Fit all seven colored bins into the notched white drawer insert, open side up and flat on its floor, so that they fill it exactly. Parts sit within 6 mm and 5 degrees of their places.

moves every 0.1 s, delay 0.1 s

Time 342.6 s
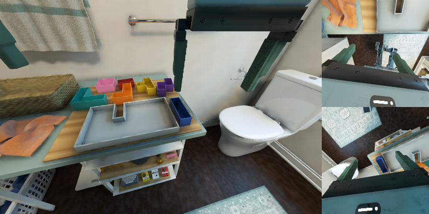C539 R522526292499600500400499500110e592499274 L434514290499600500600501499110e385484235

hold
B502502503
B507507511
B513514522
B519520533
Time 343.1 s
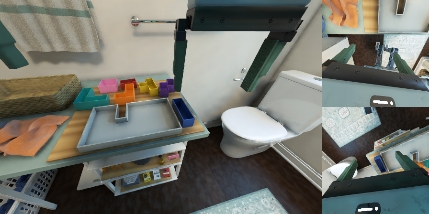C539 R522526292499600500400499500110e594499272 L434514289499600500600501499110e387484236

B524526542
B528530549
B531534554
B532536557
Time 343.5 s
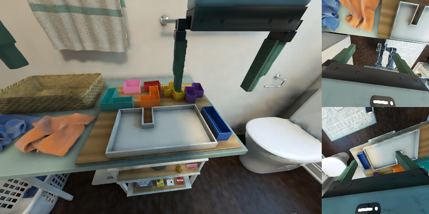C539 R522526292499600500400499500110e591499274 L434514289499600500600501499110e385484235

B532536556
B531534555
B528531550
B525527543
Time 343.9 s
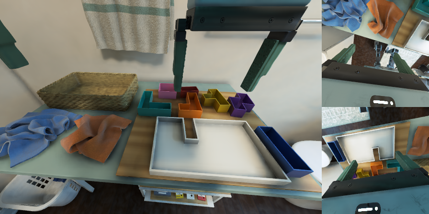C539 R522526292499600499400499500110e592499274 L434514290500600500600500499110e385483235

B520522535
B515516526
B508509515
hold
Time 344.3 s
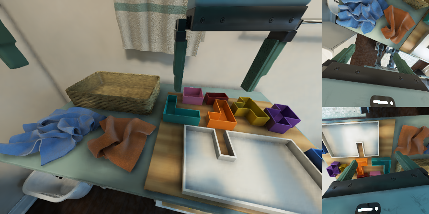C539 R522526292500600499400500500110e592499274 L434514290500600500600500499110e386483235

hold
hold
hold
hold
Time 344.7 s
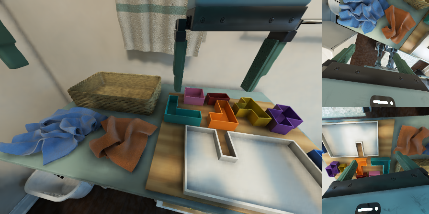C539 R522526292499600500400499500110e592499274 L434514289499600500600501499110e385484235

hold
hold
R506503505500500500460
R513507511500501500460
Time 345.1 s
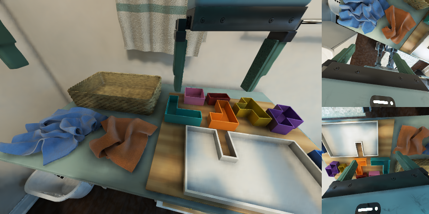C539 R523526293499600500400499500109e593500274 L434514289499600500600501499110e385484235

R524513519500502500460
R532517525500502500460
R537520529500502500460
R538520530500501500460e523517496
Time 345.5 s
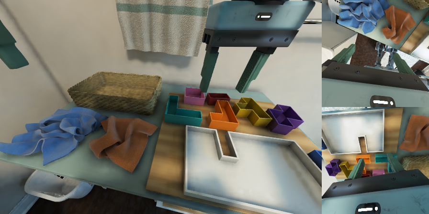C539 R536533303499600499400499503052e601507274 L434514289499600500600501499110e385484235

R538520531500502500470
R537520531
R538521531501502499500
R538521530501502499500
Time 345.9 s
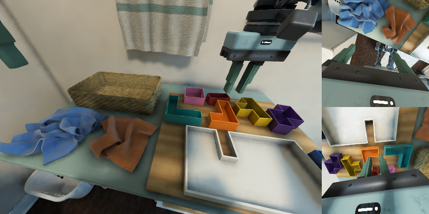C539 R555543318500600500400500506022e610515273 L434514289499600500600501499110e385483235

R538520530500502500500e513514496
R538521531500502500500e510512497
R537522531501502500500e507511499
R535524529501502500500
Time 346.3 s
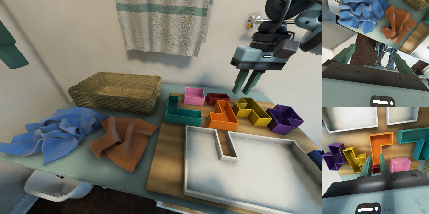C539 R569552330499600500400499509022e614521272 L434514289499600500600501499110e385484235

R529527524
R522530518500501499500
R513525511500501499500
R505516504
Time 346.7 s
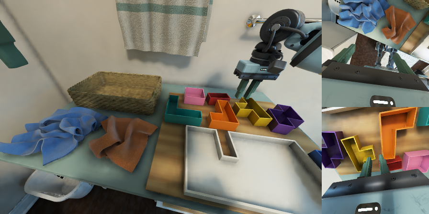C539 R579564338500600499401500510022e616527272 L434514289499600500600501499110e385483235

R501508501
R499503500
hold
hold
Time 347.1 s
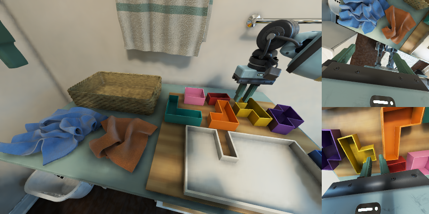C539 R580566338500600500401500510022e616528272 L434514289499600500600501499110e385483235

hold
R500504499
R500510498
R501517498
R501521499500501501500
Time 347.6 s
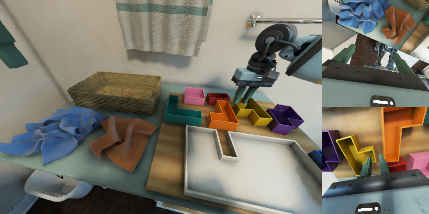C539 R580570337500600500401500510022e617529272 L434514289499600500600501499110e385483235

R501518499
R500511499
R499505500
hold
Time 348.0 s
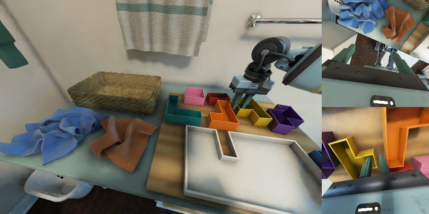C539 R580575337499600500401499511022e619532271 L434514289499600500600501499110e385483235

hold
R500500500500500500478
hold
hold
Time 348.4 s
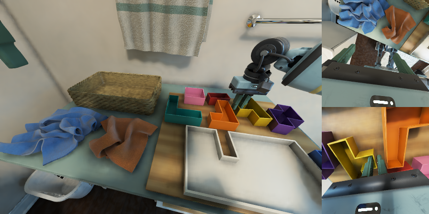C539 R580575337499600500401499511003e619532271 L434514289499600500600501499110e385483235

hold
R500499500
R500492500
R500483499
R499469497500502500500e496483499
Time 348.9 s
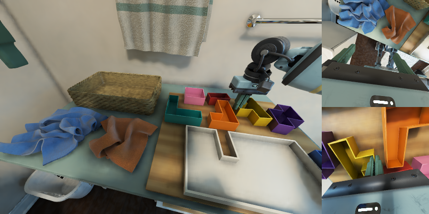C539 R580573337499600500401499511002e618531271 L434514289499600500600501499110e385483235

R498461494500505499500
R495468488500510499500
R493483482499515500500
R493494479499518500500
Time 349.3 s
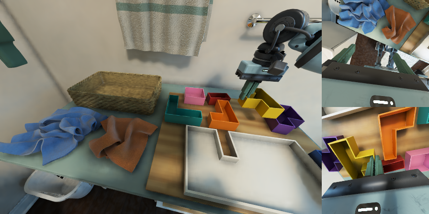C539 R578559333500600500403500522002e618524270 L434514289499600500600501499110e385483235

R493498479500519500500
R492500479500518500500
R492500480500517500500
R492500480500518500500
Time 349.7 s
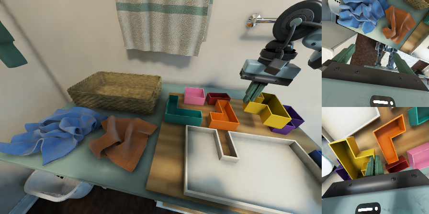C539 R575559324500600500412500548002e622524266 L434514289499600500600501499110e385483235

R492500479499518500500
R492500479499518500500
R493500480500518500500
R493500480500518500500e505494492
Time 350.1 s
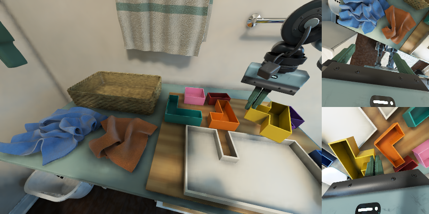C539 R571558315500600500429500570002e625524262 L434514289499600500600501499110e385483235

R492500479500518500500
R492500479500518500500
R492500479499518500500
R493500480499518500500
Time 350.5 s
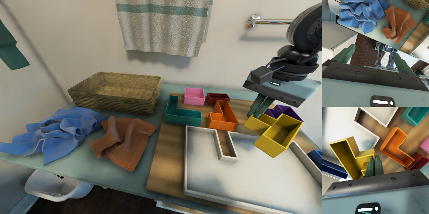C539 R568559306500600500451500587002e627523259 L434515290499600500600501499110e385484235

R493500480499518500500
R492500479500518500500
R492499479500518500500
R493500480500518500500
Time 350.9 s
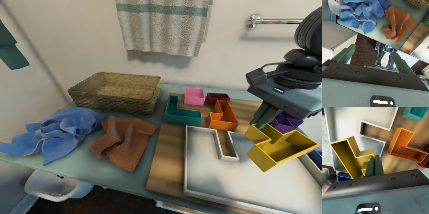C539 R564559297500600500476500597000e628522257 L434514290499600500600501499110e385484235

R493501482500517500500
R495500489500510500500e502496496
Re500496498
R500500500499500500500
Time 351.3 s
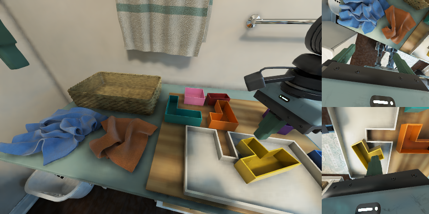C539 R562559291500600500495500600000e629521256 L434514290499600500600501499110e385484235

hold
R500500500500500500522
R501502502500498500500
R502506506500495500500
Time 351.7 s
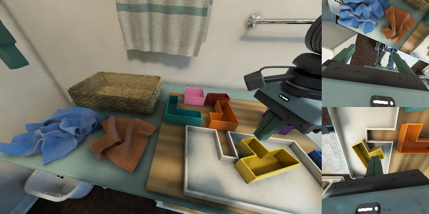C539 R562559291500600500495500600014e629521256 L434514290499600500600501499110e385484235

R504511510500492500500
R505514514500489500500
R504512512500490500500
R502508508500493500500
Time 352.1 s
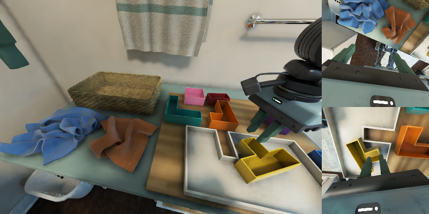C539 R564564296500600499482501598022e629524257 L434514290499600500600501499110e385484235

R501503504
R501501502500499500500
hold
hold
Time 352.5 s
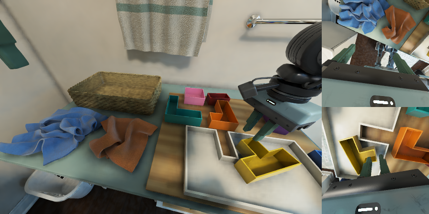C539 R564565297500600499477501597022e629525258 L434514290499600500600501499110e385484235

hold
R500504500500500501500
R500510500
R501516500
R500518500
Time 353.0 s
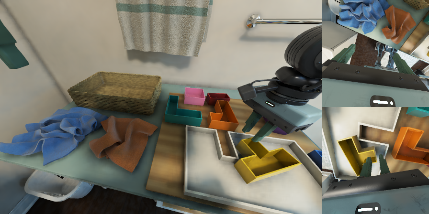C539 R564569297499600499477501597022e630527257 L434514290499600500600501499110e385484235

R500515500
R500510500
R500505500
hold
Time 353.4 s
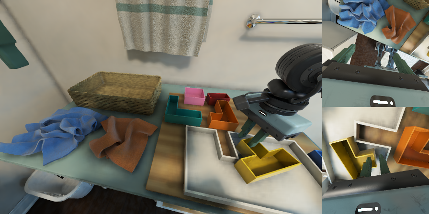C539 R564574297499600499477501597022e630529257 L434514290499600500600501499110e385484235

hold
R500500500500500500478
hold
hold
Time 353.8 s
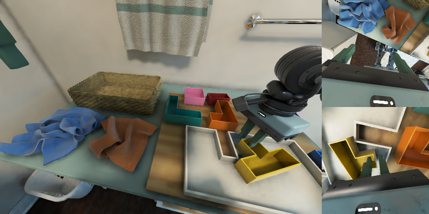C539 R564574297499600499477501597005e630529257 L434514290499600500600501499110e385484235

hold
R500496500
R500489500e499493499
R499477498500501500500e498489499
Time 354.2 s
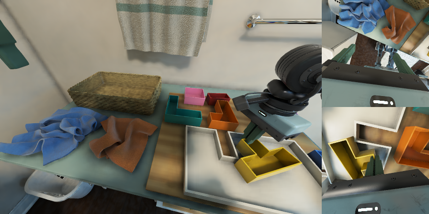C539 R564572297499600499477500597002e630527257 L434514290499600500600501499110e385484235

R498464495500504500500e497484498
R497465489500509500500e497484497
R495479483500513500500e499489496
R493491480500516500500e502492494
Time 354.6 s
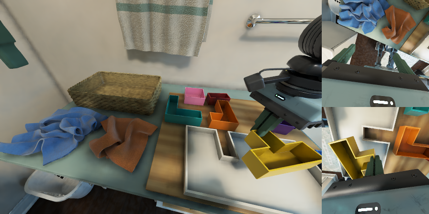C539 R563559293499600500490500599002e629522256 L434514289499600500600501499110e385484235

R493498479499518500500e500496497
R493505480499517500500e501504500
R494513482499515500500e502509501
R496517488500510500500
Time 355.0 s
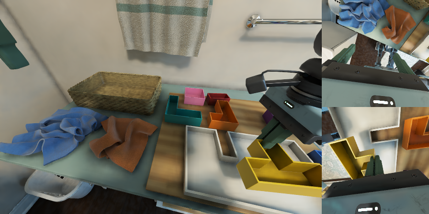C539 R560561284499600500515501599002e630523255 L434514290499600500600501499110e385484235

R498516495500505500500
R499511498
hold
hold
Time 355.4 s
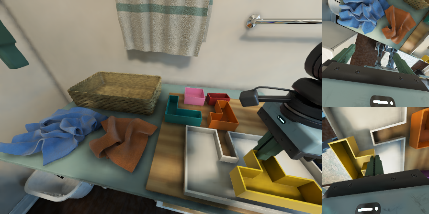C539 R559566283499600500519501598002e630525255 L434514290499600500600501499110e385484235

hold
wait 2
R500502501
R500505501
R499509500
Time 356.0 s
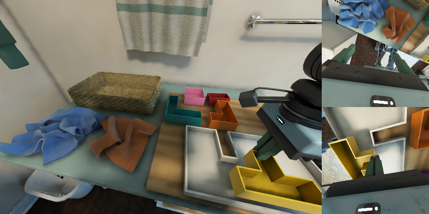C539 R559567283499600500519500598002e631525255 L434514290499600500600501499110e385484235

R499511499
R499512498
R499512498
R499510499
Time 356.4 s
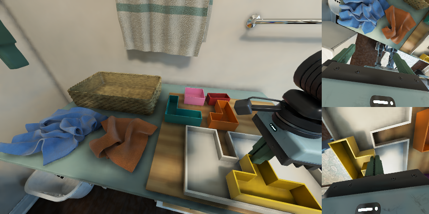C539 R559572282499600500519501598002e631527256 L434514290499600500600501499110e385484235

R499507500
hold
R500501500
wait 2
R500501500500500500520
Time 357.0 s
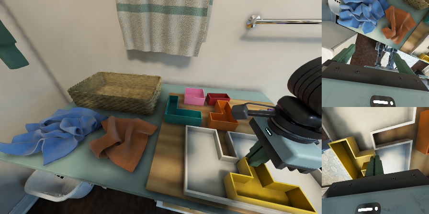C539 R558574282499600500519500598002e631528256 L434514290499600500600501499110e385484235

hold
hold
hold
R500496500
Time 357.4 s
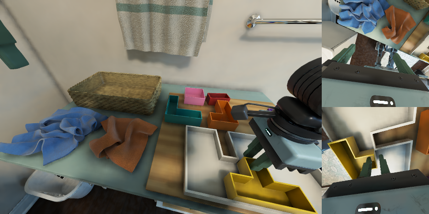C539 R558574282499600500519500598022e631528256 L434514290499600500600501499110e385484235

R500489500
R499480505e496488501
R497471514
R495472526
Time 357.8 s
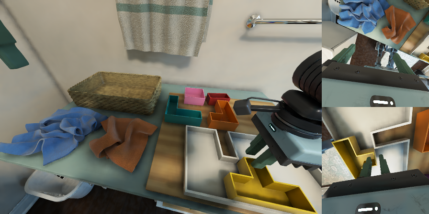C539 R558568284499600500519500598022e629524257 L434514290499600500600501499110e385484235

R492484539
R491495547
R490499550e477497524
R490501550e476495522
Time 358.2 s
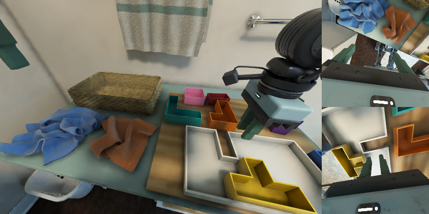C539 R555562301499600499519501598022e620522266 L434514290499600500600501499110e385484235

R490501550
R490501550
R490502551
R490502551
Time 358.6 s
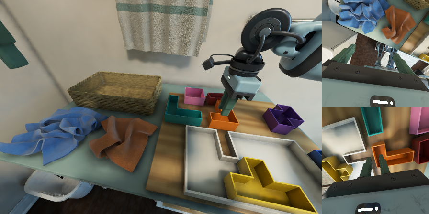C539 R550562323499600499519501598022e608521277 L434514289499600500600501499110e385483235

R490502550
R491502548
R492504544
R494506533
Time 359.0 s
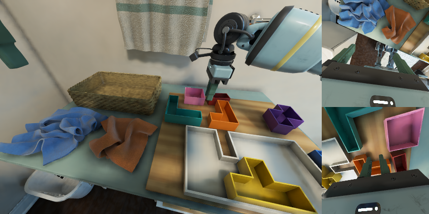C539 R546563344499600499519502598022e592523286 L434514289499600500600501499110e385483235

R496508520
R499507510
R500504504
hold
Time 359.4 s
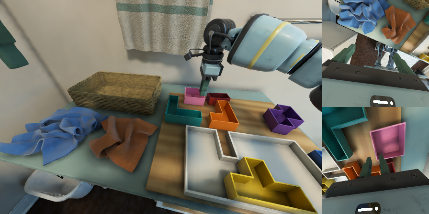C539 R545566352499600499519501598022e586524288 L434514289499600500600501499110e385483235

hold
hold
hold
R500505500e502498498
R499511500
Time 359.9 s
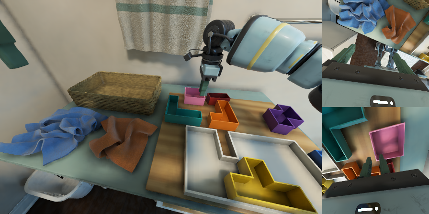C539 R545567352499600499519501598022e587524288 L434514289499600500600501499110e385484235

R500516500501500500500
R500520500
R500517500
R500511500
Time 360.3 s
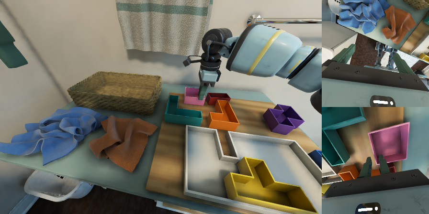C539 R545573352499600500519500598022e588527288 L434514289499600500600501499110e385483235

R500505500
hold
hold
R500500500500500500478
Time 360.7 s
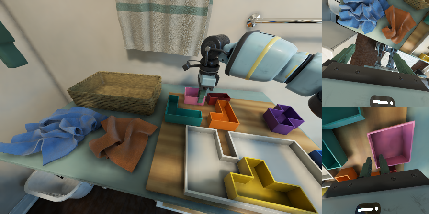C539 R545575352499600500519500598022e589527288 L434514289499600500600501499110e385483235

hold
hold
hold
R500499500
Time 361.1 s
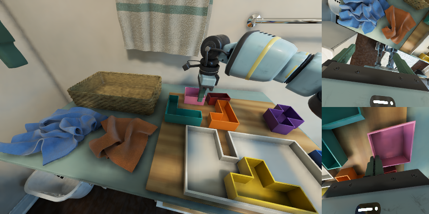C539 R545575352499600500519500598002e589527288 L434514289499600500600501499110e385483235

R500493500
R499484499
R499470495
R499462488
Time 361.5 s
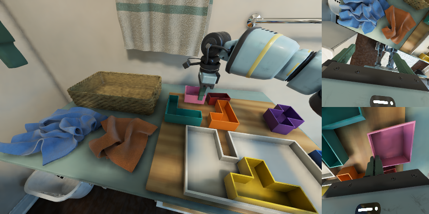C539 R545571351499600500519500598002e588524287 L434514289499600500600501499110e385483235

R497468473
R495481459
R494492452499500500500
R494498449
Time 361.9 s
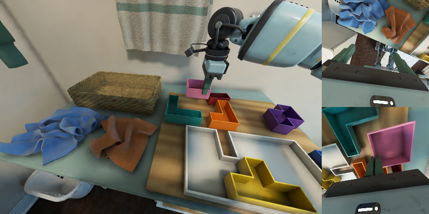C539 R543559338499600501519499598002e597519282 L434514289499600500600501499110e385483235

R494500449e524496486
R493500448e521494486
R493501449
R493501449
